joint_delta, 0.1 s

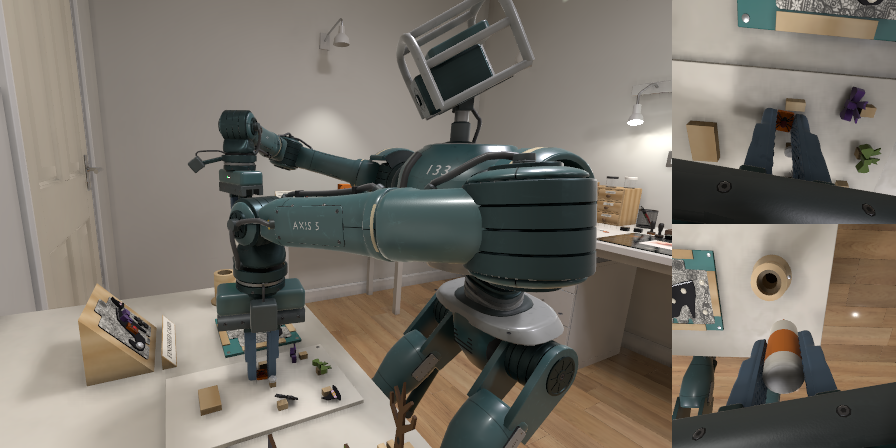R joints 106 39 -88 100 -76 99 -137, 450 -158 154, 0 0 -100, 33 -94 0, 27. L joints 97 39 -101 102 93 -82 -31, 459 151 19, 1 -1 -100, -100 7 -1, 15. Torso joints 265. Base. Camera 526 594 315, -35 -91 -20, -93 36 2

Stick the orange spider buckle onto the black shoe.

R500500500500500500500496 L500500500500500500500495
